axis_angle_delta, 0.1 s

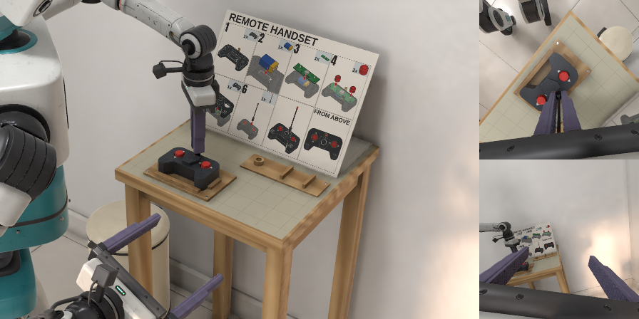R 274 -341 244, 82 56 -7, 50 -78 -38, 128. L 472 210 72, 1 0 -100, 6 100 0, 11. Base. Camera 1 -1267 1051, 30 78 -55, 94 -34 4

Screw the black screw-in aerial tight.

right position: 0.0 0.0 0.0
left position: 0.0 0.0 0.0; rotation: 0.00 0.00 -1.00 22.1; gripper: 2.2
base: 0.0 0.0 0.0
